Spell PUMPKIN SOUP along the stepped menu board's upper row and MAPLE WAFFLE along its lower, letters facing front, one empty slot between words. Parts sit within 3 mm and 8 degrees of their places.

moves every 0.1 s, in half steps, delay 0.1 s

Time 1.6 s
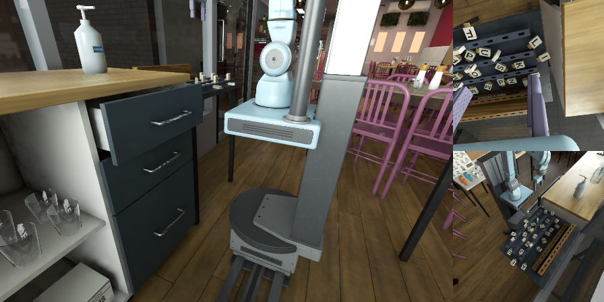C525 R464469503499600500457500410072e538402471

hold
B500495500
B500483500
B500468500
B500456500
B500452500
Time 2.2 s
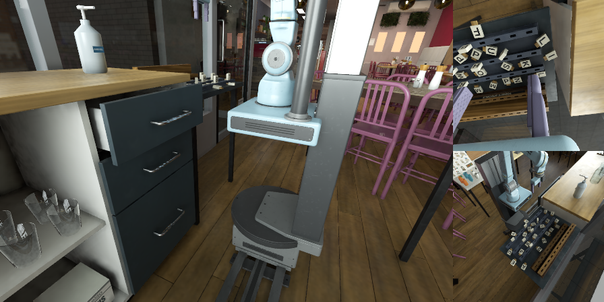C525 R469469514500600500457500410072e543402482

B500455500
B500466500
B500482500
hold
hold
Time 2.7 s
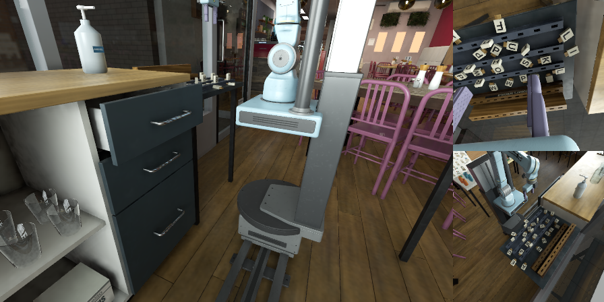C525 R476469528499600500457500410072e550402496

hold
hold
hold
R495506504500500500465
R487516511
R471536525
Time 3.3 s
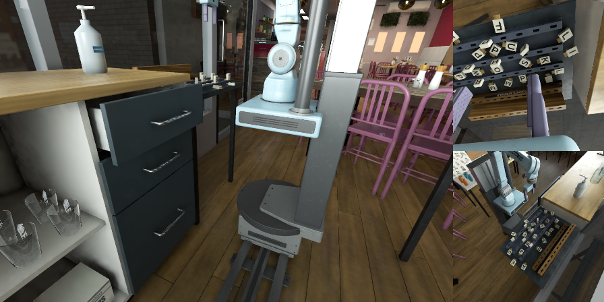C525 R475470528499600500457500410068e548403496

R455558540
R440576553500502500500
R433584558
R429588560
R429588560
